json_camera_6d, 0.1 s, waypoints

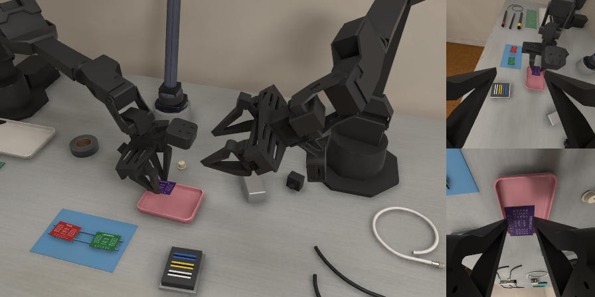R -124 70 791, 24 79 56, 30 -61 73, 34. L -12 -2 591, -79 32 52, 21 -66 72, 66. Camera 626, 1 -77 -64
{"right": {"position": [-0.124, 0.070, 0.791], "rotation": [-0.924, 0.012, 0.383, 0.296, -0.612, 0.733], "gripper": 0.034}, "left": {"position": [-0.012, -0.002, 0.591], "rotation": [-0.576, -0.679, -0.455, 0.207, -0.660, 0.722], "gripper": 0.066}}

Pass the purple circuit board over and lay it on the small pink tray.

{"right": {"position": [-0.121, 0.077, 0.803], "rotation": [-0.934, -0.020, 0.357, 0.297, -0.602, 0.741], "gripper": 0.025}, "left": {"position": [-0.010, -0.002, 0.590], "rotation": [-0.576, -0.679, -0.455, 0.208, -0.660, 0.722], "gripper": 0.065}}
